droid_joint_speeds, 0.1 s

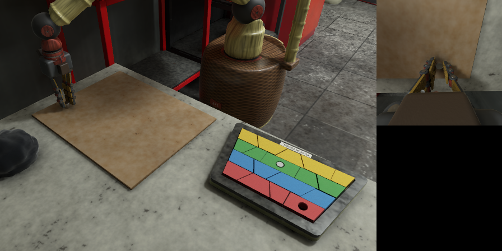R joints 26 42 21 60 0 56 -120, 702 -325 41, 1 0 -100, 100 7 1, 20. Torso joints 103. Base. Camera 1138 609 709, -60 -49 -64, -65 76 2

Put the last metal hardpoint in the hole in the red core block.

[0.00, -0.05, -0.03, 0.01, 0.00, 0.07, 0.00, 0.89, 0.000, 0.000, 0.000, 0.00]
